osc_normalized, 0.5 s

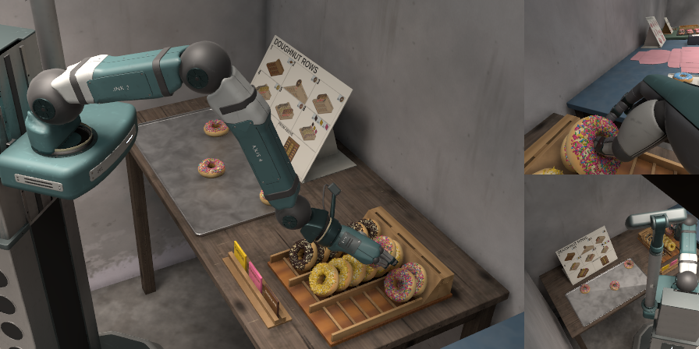R 764 87 920, 52 55 -66, 78 -62 10, 13, tips 15 27 124, 16 65 125, 6 44 65. Base. Camera 836 -1047 1903, -25 78 -57, 95 31 1

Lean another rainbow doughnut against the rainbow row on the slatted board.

[0.133, -0.106, -0.277, 0.058, -0.017, -0.064, 1.00, 0.005, 0.009, -0.001, -0.003, 0.002, 0.006, 0.000, 0.006, -0.006, 0.000, 0.000, 0.000]
